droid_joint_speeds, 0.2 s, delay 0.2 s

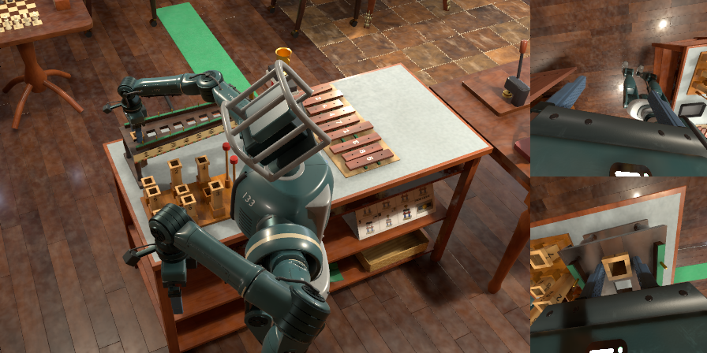R joints 83 64 -97 51 -84 77 -36, 480 -594 177, 0 -1 -100, 37 -93 1, 50. L joints 3 126 31 117 -43 99 -140, 292 297 511, 0 0 -100, 0 -100 0, 110. Torso joints 494. Base. Camera 194 1023 1577, -8 -70 -71, -100 9 2

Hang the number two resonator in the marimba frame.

[0.21, 0.08, 0.04, 0.12, -0.09, 0.23, 0.06, 0.55, 0.01, -0.01, 0.00, 0.00, 0.00, 0.00, 0.00, 0.00, 0.000, 0.000, 0.000, 0.00]
